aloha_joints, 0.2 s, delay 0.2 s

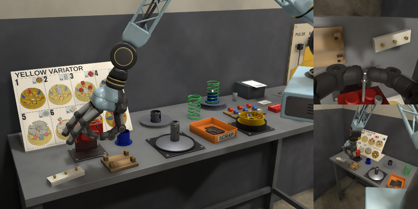R joints -23 43 9 105 -1 13 -25, 690 396 108, 23 25 -94, 54 77 34, 4, tips 0 -16 157, 30 95 176, 0 11 159, -30 95 176. Torso joints 610. Camera 68 1185 568, 44 -84 -33, -89 -46 0
[-0.405, 0.757, 0.159, 1.832, -0.019, 0.229, -0.432, 0.03, 0.000, -0.016, 0.157, 0.030, 0.095, 0.176, 0.000, 0.011, 0.159, -0.030, 0.095, 0.176, 0.610]

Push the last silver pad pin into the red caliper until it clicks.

[-0.367, 0.732, 0.177, 1.867, -0.024, 0.231, -0.454, 0.00, 0.000, 0.006, 0.141, 0.030, 0.095, 0.176, 0.000, -0.024, 0.131, -0.030, 0.095, 0.176, 0.610]
